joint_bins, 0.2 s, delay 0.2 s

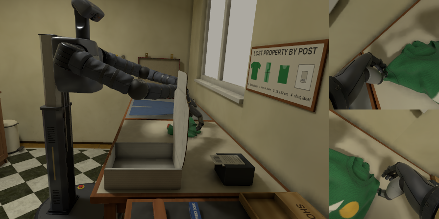R joints 67 6 -78 58 38 -70 64, 668 -3 65, -10 2 -99, 99 -12 -11, 38, tips 15 20 124, 21 73 125, 4 73 125, -13 74 122, -28 76 109. L joints 70 33 -81 69 58 -64 46, 661 213 73, -22 -1 -98, -97 -7 22, 0, tips 16 -46 122, 22 -59 126, 4 -56 124, -12 -51 121, -28 -53 110. Torso joints 689. Base. Camera 495 -1186 442, 0 97 -23, 100 1 5

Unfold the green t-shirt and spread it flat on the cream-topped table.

126 125 127 122 127 133 126 104 128 128 128 128 129 128 128 128 128 128 128 128 128 128 128 128 128 128 128 128 128 128 0 128 128 128 128 128 128 128 128 128 128 128 128 128 128 128 128 128 128 128
